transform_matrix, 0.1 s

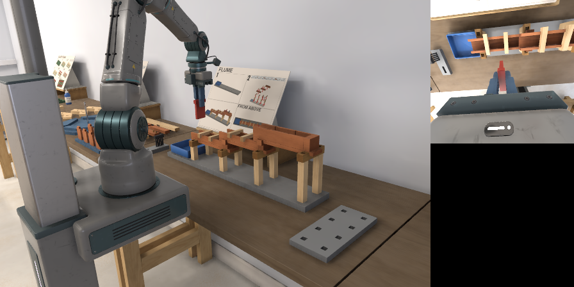R 480 201 273, 0 1 -100, -1 -100 -1, 13. Base. Camera -329 -837 548, 61 73 -32, 75 -66 -5
matrix: 1.000 -0.008 -0.003 0.480 -0.008 -1.000 0.008 0.201 -0.003 -0.008 -1.000 0.273; gripper: 0.013
base: 0.000 0.000 0.000

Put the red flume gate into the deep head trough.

matrix: 1.000 -0.009 -0.003 0.492 -0.009 -1.000 0.004 0.137 -0.003 -0.004 -1.000 0.290; gripper: 0.006
